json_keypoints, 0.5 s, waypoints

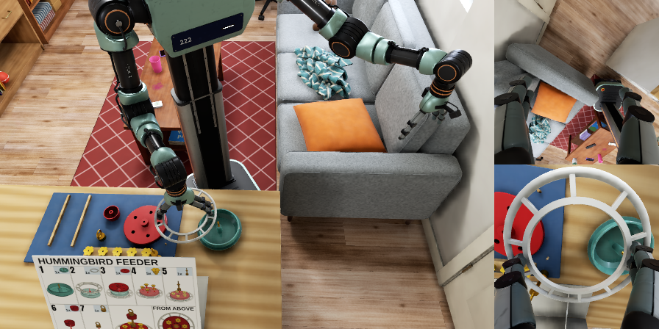R 428 -277 104, 0 0 -100, 35 94 0, 126, tips 0 -82 141, 12 82 142, -12 82 142. L 600 492 270, 0 0 -100, 0 -100 0, 126, tips 0 75 145, 12 -74 147, -12 -74 147. Base. Camera 1021 -336 1111, -53 26 -80, 47 88 -3
{"right": {"points": [427.9, -276.5, 224.4, 402.5, -345.2, 104.5, 453.1, -208.2, 104.2], "thumb": [0.0, -82.4, 141.1], "index": [11.5, 81.6, 142.1], "middle": [-11.5, 81.7, 142.1]}, "left": {"points": [599.7, 492.0, 389.7, 600.0, 419.1, 269.5, 599.5, 565.2, 269.8], "thumb": [0.0, 75.1, 145.5], "index": [11.5, -74.1, 146.5], "middle": [-11.5, -74.1, 146.5]}, "base": [0.0, 0.0, 0.000]}

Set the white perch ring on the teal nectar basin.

{"right": {"points": [428.1, -276.8, 224.5, 402.8, -345.4, 104.5, 453.3, -208.3, 104.5], "thumb": [0.0, -69.8, 146.4], "index": [11.5, 71.8, 146.4], "middle": [-11.5, 71.9, 146.4]}, "left": {"points": [599.9, 491.6, 389.9, 600.3, 418.8, 269.8, 599.7, 564.9, 270.1]}, "base": [0.7, 5.7, 0.031]}
